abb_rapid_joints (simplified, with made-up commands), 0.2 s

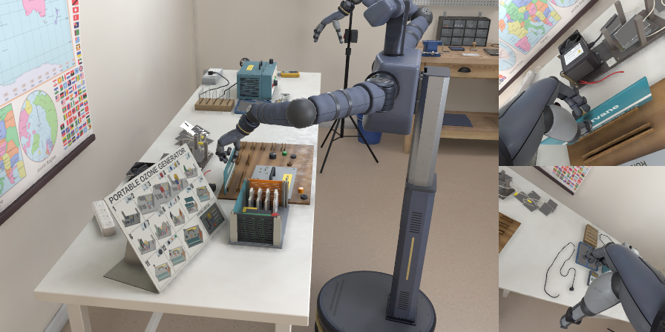R joints 40 123 -11 118 118 -70 19, 361 -410 441, 0 0 -100, 100 0 0, 96, tips 15 -12 123, 21 106 124, 4 106 125, -13 107 122, -28 104 102. L joints 91 54 -108 102 49 -58 75, 595 278 107, 0 0 -100, -98 -18 0, 12, tips 15 -33 124, 23 -60 126, 6 -61 125, -10 -40 66, -22 -40 59. Torso joints 815. Base. Camera -45 1950 909, 29 -86 -42, -95 -32 0
T_ROB_R: MoveAbsJ [40.1,123.4,-10.8,117.8,117.8,-69.6,18.6], v10, fine, tool0;
T_ROB_R: g_MoveTo 96.0;
T_ROB_R: Set_thumb [14.9,-12.0,123.1];
T_ROB_R: Set_index [21.1,105.6,124.2];
T_ROB_R: Set_middle [3.9,106.3,125.3];
T_ROB_R: Set_ring [-12.6,106.7,121.6];
T_ROB_R: Set_little [-28.2,104.4,102.2];
T_ROB_L: MoveAbsJ [91.0,54.3,-108.0,102.4,49.2,-58.2,74.9], v10, fine, tool0;
T_ROB_L: g_MoveTo 12.5;
T_ROB_L: Set_thumb [15.0,-33.2,124.3];
T_ROB_L: Set_index [23.4,-60.5,125.5];
T_ROB_L: Set_middle [6.0,-60.8,125.0];
T_ROB_L: Set_ring [-9.8,-40.1,66.1];
T_ROB_L: Set_little [-21.6,-39.6,59.1];
Set_torso [815.1];
Set_base [0.0,0.0,0.0];

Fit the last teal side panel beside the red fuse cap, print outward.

T_ROB_L: MoveAbsJ [89.7,54.0,-108.1,101.9,47.8,-57.4,75.8], v60, fine, tool0;
T_ROB_L: g_MoveTo 12.6;
T_ROB_L: Set_thumb [15.1,-33.0,124.3];
T_ROB_L: Set_index [23.3,-60.4,125.5];
T_ROB_L: Set_middle [6.0,-60.9,124.9];
T_ROB_L: Set_ring [-9.9,-40.1,66.3];
T_ROB_L: Set_little [-20.9,-39.7,58.3];
